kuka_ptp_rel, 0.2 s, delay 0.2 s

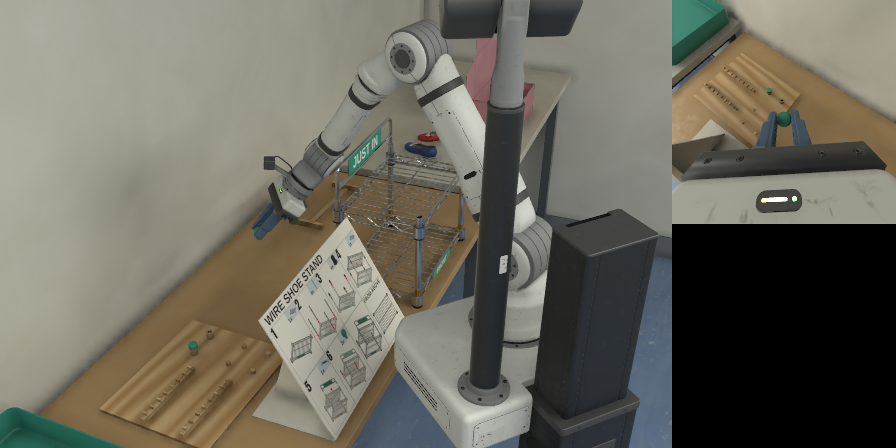R joints -25 30 115 -98 -32 -130, 531 349 286, 17 66 -73, 98 -16 9, 19. Torso joints 592. Base. Camera -944 767 1196, 80 -33 -51, -40 -92 -3

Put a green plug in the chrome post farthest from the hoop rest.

PTP_REL {A1 4.52, A2 -5.01, A3 4.06, A4 -2.71, A5 -1.61, A6 -0.47}
GRIP(12.2)
